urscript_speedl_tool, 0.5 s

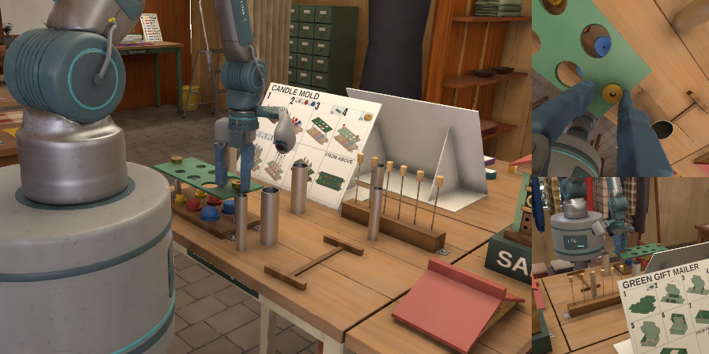R -43 405 1096, 0 100 -1, 95 0 -32, 40. Base. Camera 522, 1 33 94, 100 -3 0

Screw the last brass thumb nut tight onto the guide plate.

speedl(in_tool([0.048, -0.010, 0.001, 0.01, 0.01, -2.08]), a=5)
rq_move(143)
set_base([0.000, 0.000, 0.000])
